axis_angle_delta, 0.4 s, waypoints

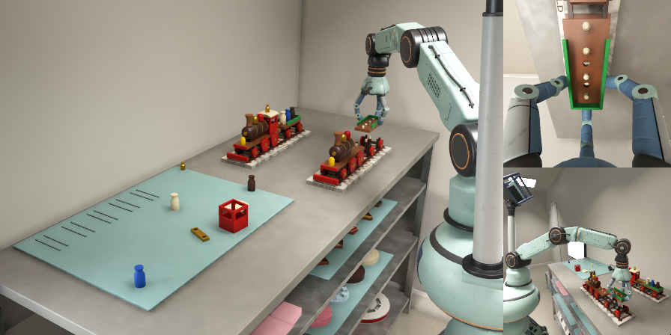R 423 -516 126, -2 1 -100, 87 -50 -2, 59, tips 0 -38 147, 32 18 146, -32 18 146. Base. Camera -189 1202 683, 50 -78 -39, -84 -54 1

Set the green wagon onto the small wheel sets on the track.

position: -0.1 0.0 -2.9; rotation: -0.22 -0.96 -0.18 0.1; gripper: 4.4; thumb: 0.1 1.0 -0.2; index: -1.1 -0.8 -0.3; middle: 0.7 -0.4 -0.2
base: 0.0 0.0 0.0
